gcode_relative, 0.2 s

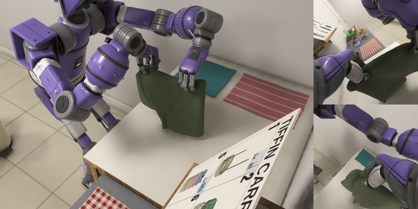R 449 -17 1091, 1 0 -100, -4 100 0, 4, tips 15 41 123, 22 60 125, 4 60 124, -13 57 122. L 621 -10 1093, 1 0 -100, -4 100 0, 3, tips 17 -43 121, 19 -62 125, 4 -60 124, -13 -57 122. Base. Camera 998 -720 1744, -43 59 -68, 83 56 -3

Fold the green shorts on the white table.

T1 G91 G1 X-0.2 Y0.0 Z16.3 A0.0 B0.0 C0.0 S0.0
T2 G91 G1 X-0.3 Y0.2 Z16.8 A0.0 B0.0 C0.0 S0.0
